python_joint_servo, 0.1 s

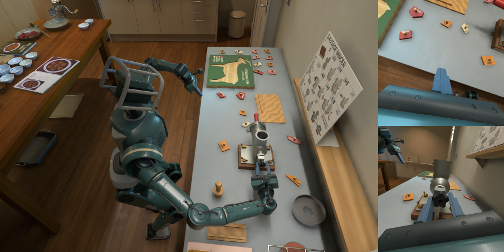R joints 70 52 -78 60 -6 68 -120, 595 -241 141, 25 97 -2, 91 -23 35, 34. L joints 91 82 -67 136 -95 86 47, 389 291 180, 49 -7 -87, -13 -99 0, 0. Torso joints 308. Base. Camera 201 -842 1118, 6 68 -73, 99 -14 -5
right.servo_j([1.225, 0.902, -1.359, 1.041, -0.111, 1.188, -2.090])
right.gripper.move(0.034)
left.servo_j([1.583, 1.428, -1.172, 2.370, -1.652, 1.494, 0.813])
left.gripper.move(0.000)
torso.move(0.308)
base.move(0.000, 0.000, 0.000)

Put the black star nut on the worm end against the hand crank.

right.servo_j([1.225, 0.897, -1.359, 1.044, -0.113, 1.180, -2.089])
right.gripper.move(0.025)
